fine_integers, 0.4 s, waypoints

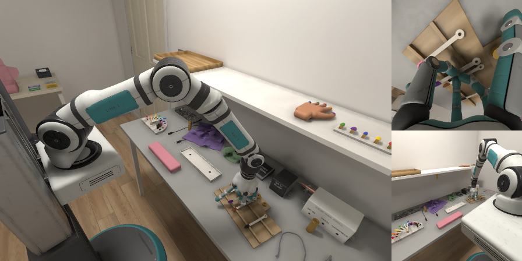R 537 -383 37, 0 0 -100, -27 -96 0, 6, tips 0 -11 133, 107 -35 134, 7 9 134, -7 9 133, -104 -34 137. Base. Camera 17 -599 745, 58 59 -57, 73 -68 4
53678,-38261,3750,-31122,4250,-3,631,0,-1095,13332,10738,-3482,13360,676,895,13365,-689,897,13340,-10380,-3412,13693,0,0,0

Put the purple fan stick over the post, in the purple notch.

53770,-38333,4359,-31143,4042,-58,0,0,-931,13177,10390,-3398,13642,533,763,13217,-505,726,13154,-10768,-3501,13415,-9,-19,0
